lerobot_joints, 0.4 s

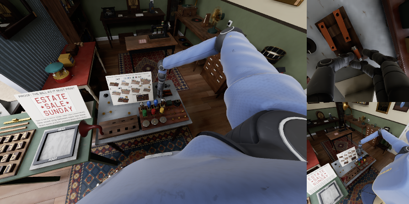R joints 87 41 -124 89 -55 -2 -5, 766 -348 33, 0 0 -100, -80 60 0, 6, tips 0 -22 177, 15 21 178, -15 -9 162. Torso joints 859. Base. Head -20 54. Camera 126 -32 888, 54 -20 -82, -34 -94 0
{"j1.pos": 87.1, "j2.pos": 41.2, "j3.pos": -123.7, "j4.pos": 89.2, "j5.pos": -54.7, "j6.pos": -2.0, "j7.pos": -5.2, "grip.pos": 4, "thumb_x.pos": 0.0, "thumb_y.pos": -22.3, "thumb_z.pos": 176.8, "index_x.pos": 15.2, "index_y.pos": 20.8, "index_z.pos": 178.2, "middle_x.pos": -15.2, "middle_y.pos": -8.9, "middle_z.pos": 161.7, "t1.pos": 858.7, "forward.pos": 0.0, "left.pos": 0.0, "turn_left.pos": 0.0, "pan.pos": -20.1, "tilt.pos": 54.4}

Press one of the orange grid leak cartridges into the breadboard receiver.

{"j1.pos": 87.1, "j2.pos": 41.2, "j3.pos": -123.7, "j4.pos": 89.1, "j5.pos": -54.6, "j6.pos": -2.0, "j7.pos": -5.2, "grip.pos": 0, "thumb_x.pos": 0.0, "thumb_y.pos": -1.3, "thumb_z.pos": 170.8, "index_x.pos": 15.2, "index_y.pos": -1.2, "index_z.pos": 169.1, "middle_x.pos": -15.2, "middle_y.pos": -9.4, "middle_z.pos": 161.4, "t1.pos": 858.7, "forward.pos": 0.0, "left.pos": 0.0, "turn_left.pos": 0.0, "pan.pos": -20.0, "tilt.pos": 54.4}
